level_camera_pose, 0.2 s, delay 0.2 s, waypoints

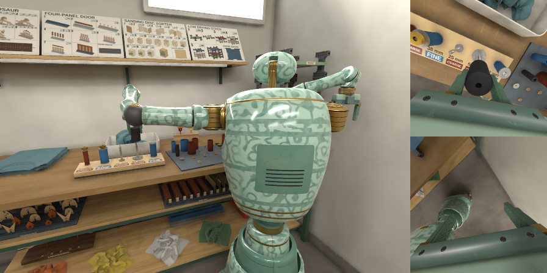R 703 178 1007, 0 100 0, 100 0 -7, 110. L -387 253 1060, 0 100 0, 86 0 51, 48. Base. Camera 445, 0 26 97, 100 1 0
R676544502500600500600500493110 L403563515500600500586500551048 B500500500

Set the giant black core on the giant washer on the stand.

R676545502 L402566516500600500586500551040
